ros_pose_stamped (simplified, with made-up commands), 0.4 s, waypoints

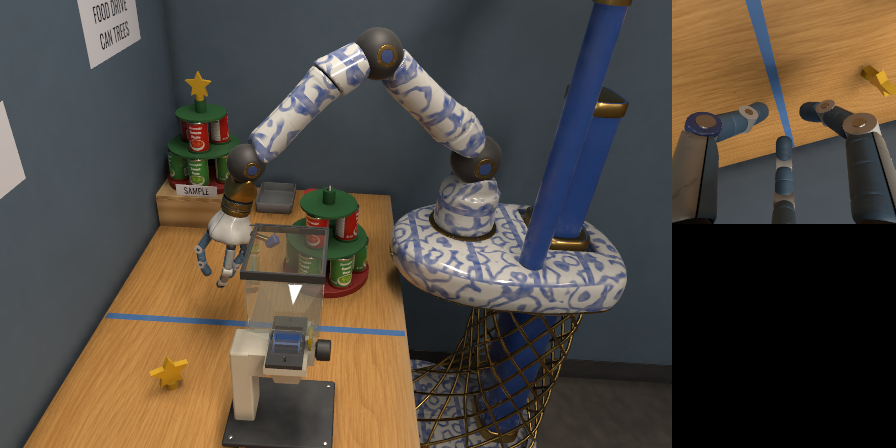R 602 205 133, 24 14 -96, 64 72 26, 36, tips 0 -26 147, 22 13 146, -23 13 146. Base. Camera 377 1056 797, -1 -85 -53, -100 -2 5
pose: {position: {x: 0.6021, y: 0.2055, z: 0.1328}, orientation: {x: 0.358, y: 0.923, z: 0.109, w: 0.086}}
gripper: {position: 0.0358}
thumb: {thumb_x: 0.0000, thumb_y: -0.0258, thumb_z: 0.1465}
index: {index_x: 0.0223, index_y: 0.0130, index_z: 0.1465}
middle: {middle_x: -0.0226, middle_y: 0.0132, middle_z: 0.1462}
base: {forward: 0.0000, left: 0.0000, turn_left: 0.000}

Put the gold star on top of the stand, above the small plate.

pose: {position: {x: 0.6509, y: 0.3465, z: 0.1047}, orientation: {x: 0.267, y: 0.948, z: 0.128, w: 0.118}}
gripper: {position: 0.0361}
thumb: {thumb_x: 0.0000, thumb_y: -0.0260, thumb_z: 0.1466}
index: {index_x: 0.0229, index_y: 0.0131, index_z: 0.1461}
middle: {middle_x: -0.0228, middle_y: 0.0134, middle_z: 0.1462}
base: {forward: 0.0000, left: 0.0001, turn_left: 0.000}
